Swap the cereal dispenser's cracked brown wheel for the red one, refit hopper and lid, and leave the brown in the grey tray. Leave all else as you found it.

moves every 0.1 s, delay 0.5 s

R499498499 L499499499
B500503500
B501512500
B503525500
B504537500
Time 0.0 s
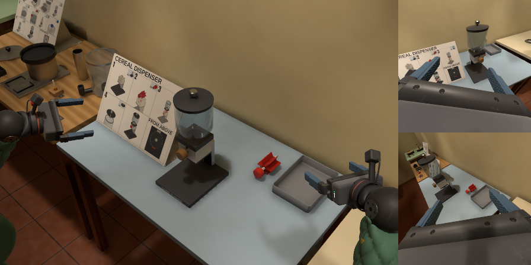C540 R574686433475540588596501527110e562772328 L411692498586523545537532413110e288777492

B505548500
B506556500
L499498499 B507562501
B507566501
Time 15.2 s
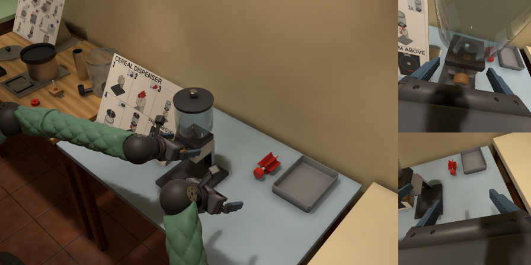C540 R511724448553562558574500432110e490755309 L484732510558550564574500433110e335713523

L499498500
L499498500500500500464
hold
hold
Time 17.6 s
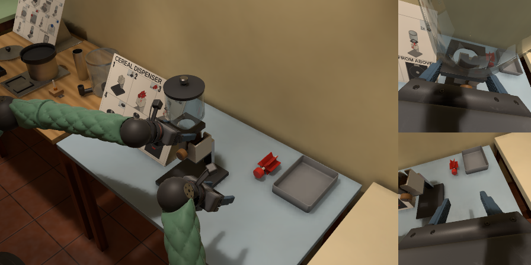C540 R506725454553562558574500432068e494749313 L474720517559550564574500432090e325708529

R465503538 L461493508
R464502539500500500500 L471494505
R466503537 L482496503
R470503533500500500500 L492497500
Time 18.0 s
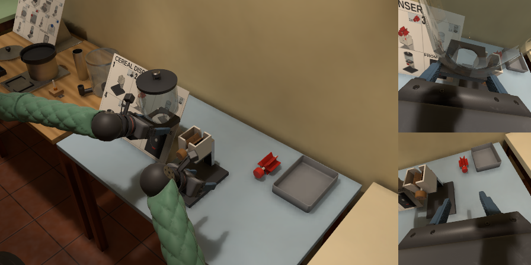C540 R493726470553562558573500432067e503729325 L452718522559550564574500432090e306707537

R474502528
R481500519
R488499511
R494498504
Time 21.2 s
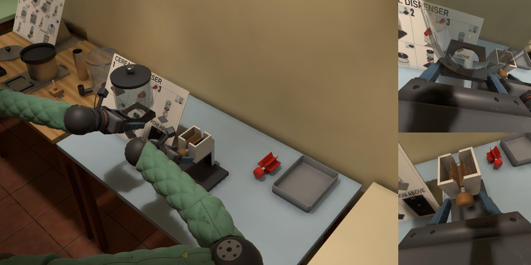C540 R481741507554561558573500432067e510684365 L440716525558551564574500432090e294707541

hold
hold
R499498499
hold
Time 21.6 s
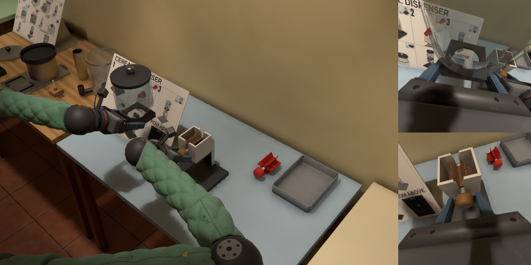C540 R481741507554561558573500432033e510684366 L439716525558551564574500432090e294707541

hold
R499494499
R499488499
R499479499
R499471499500500500500
R499466499
R499464500
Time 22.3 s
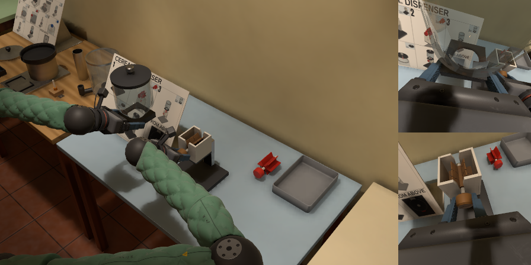C540 R481741507554561558573500432032e510684365 L440716525558551564574500432090e294707541

R501465500
R505466499e499497498
R516471496500501500500
R529478494
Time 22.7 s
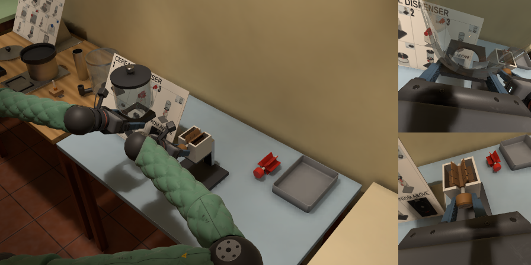C540 R481731507554562558573500432032e509682364 L439716525558551564574500432090e294707541

R542485493500502500500
R551491492500503500500 L499497499
R555497492500503500500
R557501491500503500500
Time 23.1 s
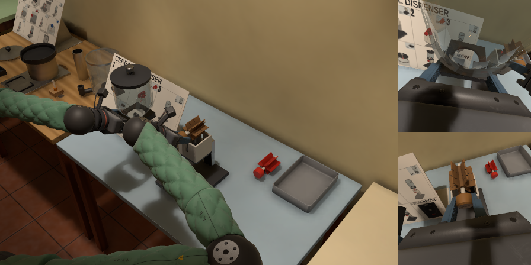C540 R484718506554562557573500432032e508680361 L439716525558551564574500432090e294707541

R555506491500503499500
R556510491500503499500e502523489
R553515492500502500500
R554519491500502500500
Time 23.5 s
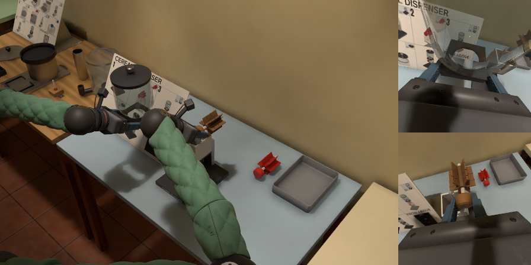C540 R505715503555563555571500429032e509688352 L440716524558551564574500432090e294707541

R552520491500503500500
R551521492
R550523492500502500500
R549525492500502499500
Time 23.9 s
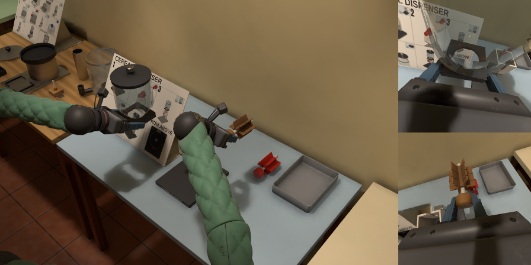C540 R525718501557563553568500427032e510698346 L440716525558550564574500432090e294707541

R550528492500503499500
R548528492500503500500
R547529492
R546529492500502500500e502494513
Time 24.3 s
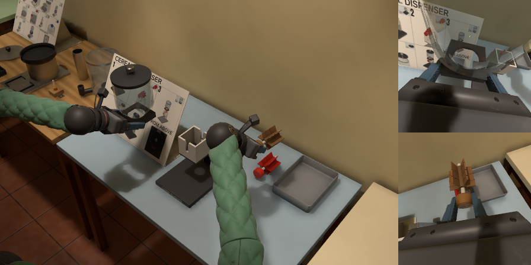C540 R547728497558564551566500425032e509703343 L440716525558551564574500432090e294707541

R542530493500502499500e503495517
R536531494500502500500e503491520
R526532496e503491520
R516532497501501500500e503492520
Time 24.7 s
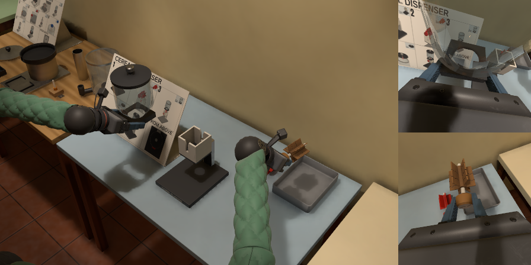C540 R571742494559564549563500423032e509704343 L440716525558551564574500432090e294707541

R507533498
R501528499
R498521499e502490518
R498515499e501487516
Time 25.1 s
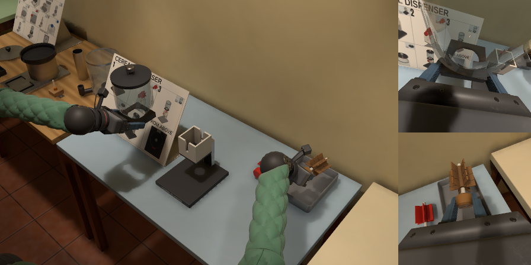C540 R586755492560565547562500421032e510703347 L440716525558551564574500432090e294707541

R498506499
R498506498499500501500
hold
hold
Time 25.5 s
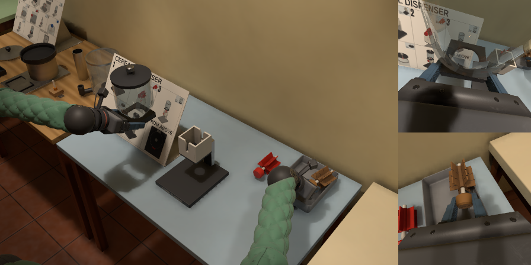C540 R589768491561564547561500421032e511702350 L440716525558551564574500432090e294707541

hold
hold
R498501499
R497499500
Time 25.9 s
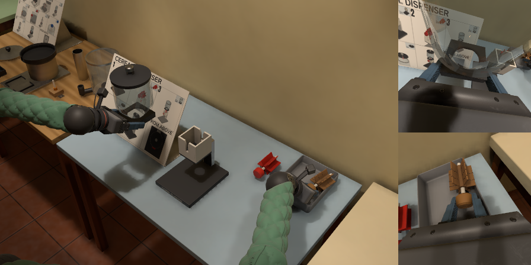C540 R589771491562562547561499421032e511701351 L439716524558550564574500432090e294707541

R494496502
R491494505
R488492509 L498497499501500499500
R486491511
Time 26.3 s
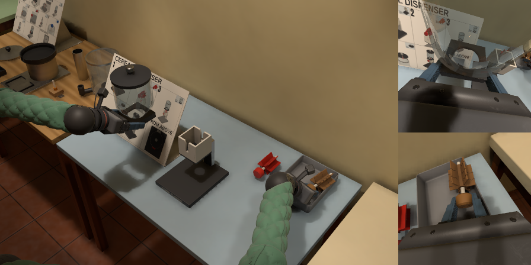C540 R589771491562563547561499421032e511701351 L440716525558551564574500432090e294707541

R486495510
R488500507
R492504505
R495504502 L499497499
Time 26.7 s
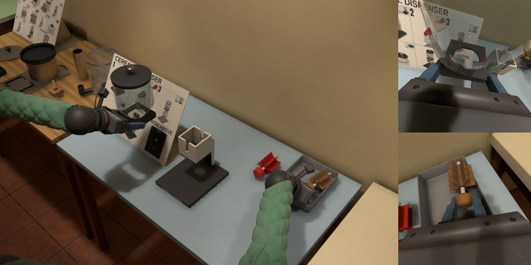C540 R587770493561564547561500421032e511700352 L440716525558551564574500432090e294707541

R497503501
R498501499
hold
hold
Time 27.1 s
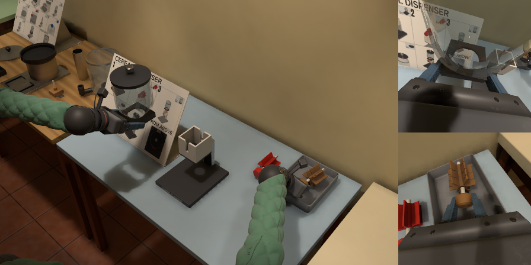C540 R582770497561564547561500421032e511698355 L440716525559550564574500432090e294707541

R499498499
hold
R499498499500500500522
hold
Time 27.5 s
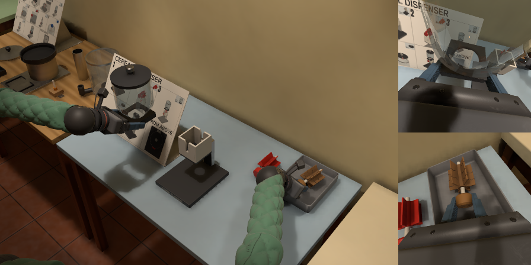C540 R582772498561564547561500421032e511697356 L440716525558550564574500432090e294707541

hold
hold
hold
hold
R499497499
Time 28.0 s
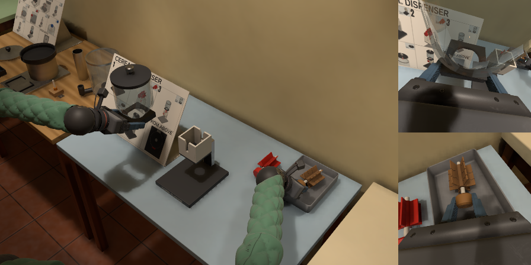C540 R582772498561564547561500421032e511697356 L440716525558550564574500432090e294707541

R498493498
R495488496
R492481493
R489474492
R484469492
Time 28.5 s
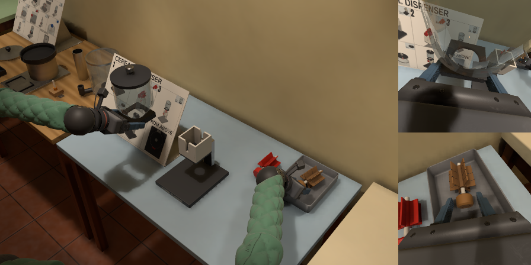C540 R582772498561564547561500421054e511697356 L440716525558550564574500432090e294707541

R478470493500499499500
R471475495501498498500
R463482497502497498512
R454490501502495498500
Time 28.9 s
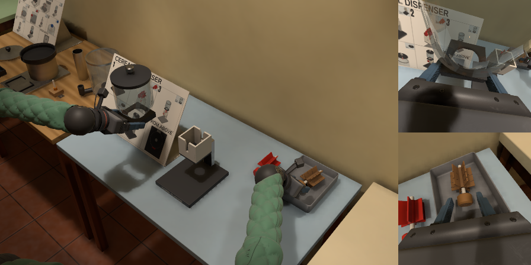C540 R579766496561564547561500421054e511699351 L440716525559550564574500432090e294707541

R448498505502494498500
R448506510502494497500
R451511514503494497500
R459513517503494498500e503485518
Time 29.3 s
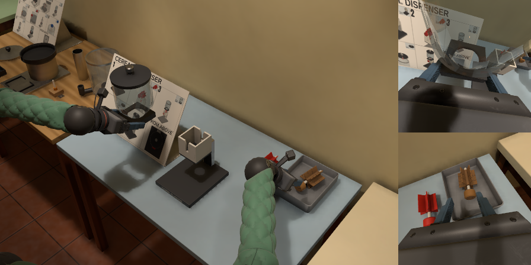C540 R568756494561562549563500422054e509705343 L440716525559550564574500432090e294707541

R467512517502495498500e504485522
R478509513501496499500e503485522
R485505510501497499500
R493501505
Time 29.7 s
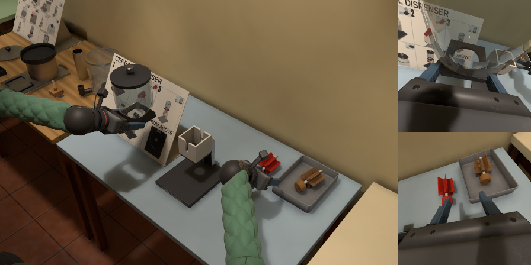C540 R548758498559558556569500428066e509707342 L440716525558550564574500432090e294707541

hold
hold
hold
hold
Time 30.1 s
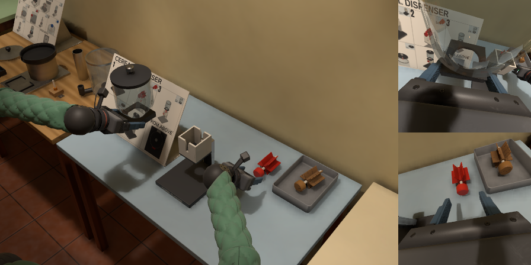C540 R538763504557556560573500432066e510703347 L440716525558550564574500432090e294707541

hold
R499497499
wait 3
R501499501
R504501503
R507505507
R510509510
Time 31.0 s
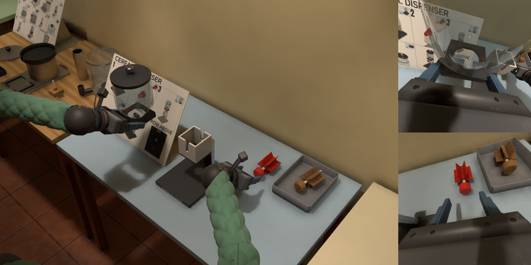C540 R537763504557556561573500432066e510703348 L440716525558550564574500432090e294707541

R512511512
R513511512
R511510511
R509508510
R508506509
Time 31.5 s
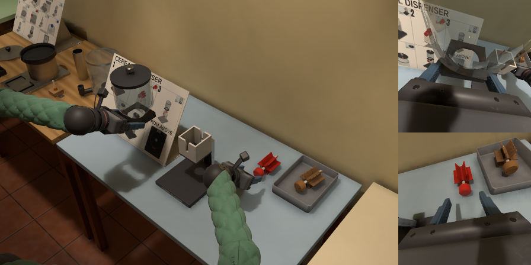C540 R540765507557556561573500432066e511699352 L440716525558550564574500432090e294707541

R507505508
R505503505
R502501503
hold
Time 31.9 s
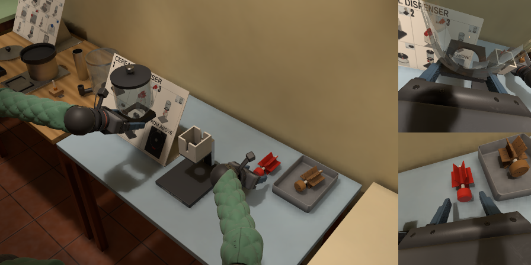C540 R546771512557556561573500432066e511695360 L440716525558550564574500432090e294707541

hold
R499497499500500500460
R499498499500500500460
R500498500500500500460
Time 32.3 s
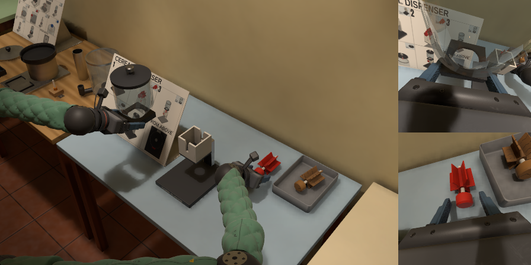C540 R548774515557556561573500432066e511694364 L440716525558550564574500432090e294707541

hold
R499497499500500500475
hold
hold
hold
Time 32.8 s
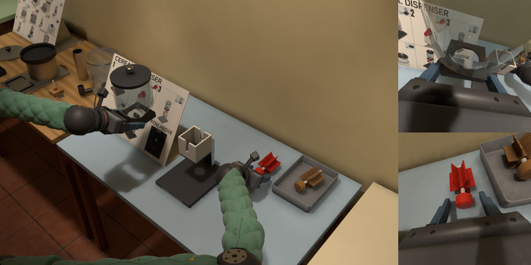C540 R548774516556556561573500432035e511694365 L440716525558550564574500432090e294707541

hold
hold
R499493499
R499488499
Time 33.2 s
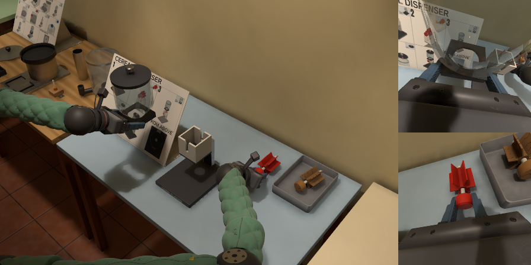C540 R548774515556556561573500432032e511694364 L440716525558550564574500432090e294707541

R498479499
R496471498
R492462495
R486459492
R480455490
R475452488
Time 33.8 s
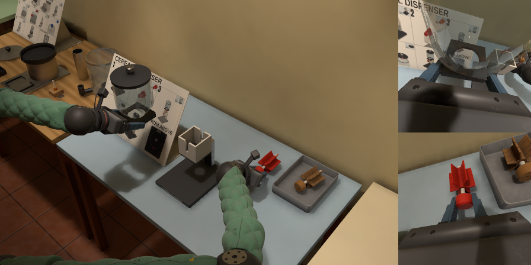C540 R548769515556556561573500432032e511693363 L440716525559550564574500432090e294707541

R471451487
R468451485
R466452485
R465455485
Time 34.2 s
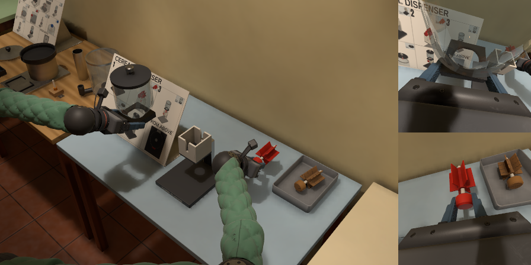C540 R543754513556556561573500432032e510693356 L440716525559550564574500432090e294707541

R463457486
R460460486
R456466487
R452472488e500491504
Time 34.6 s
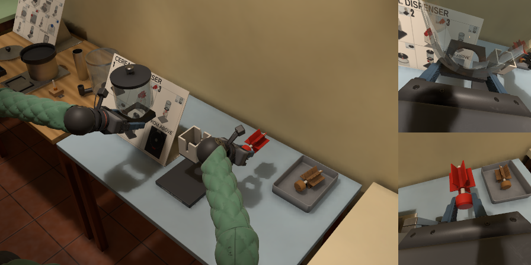C540 R529733506556556561573500432032e510696347 L440716525559550564574500432090e294707541

R450481492
R451492497
R455500500501501500500
R461505502
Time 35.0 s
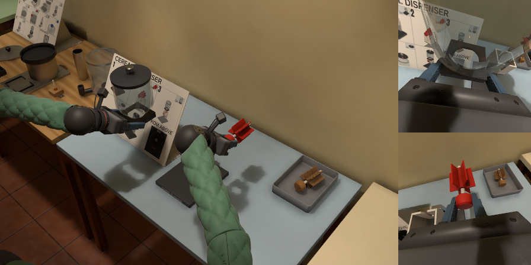C540 R512718501556556561573500432032e509696345 L440716525558550564574500432090e294707541

R472507502
R483505502
R492502501
R497499500
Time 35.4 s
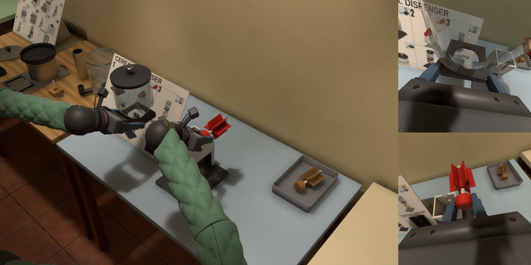C540 R496716500557556561573500431032e509689349 L440716525558550564574500432090e294707541

hold
L498497499
hold
R496498502
